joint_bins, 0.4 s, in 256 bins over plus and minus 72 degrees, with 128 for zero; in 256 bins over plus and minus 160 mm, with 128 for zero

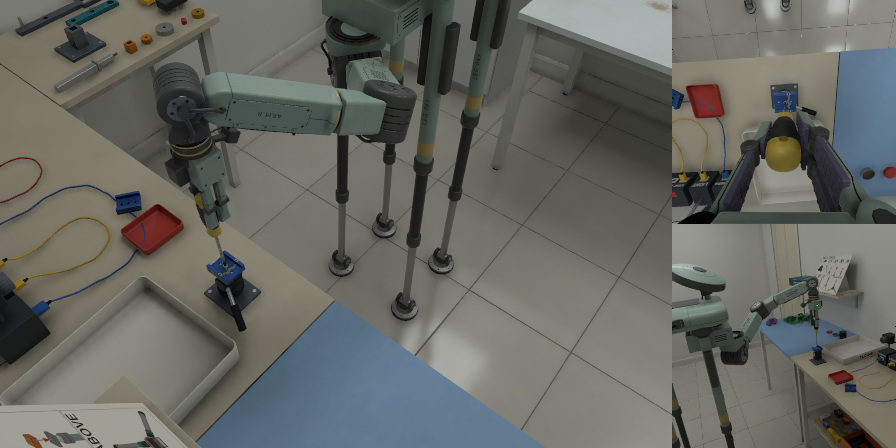R joints -54 111 71 79 72 111 151, 749 98 262, 0 0 -100, 6 100 0, 31. Torso joints 610. Base. Camera 1116 716 1025, -48 -43 -76, -65 76 -1

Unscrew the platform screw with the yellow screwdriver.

127 134 136 127 121 122 49 0 128 128 128 128
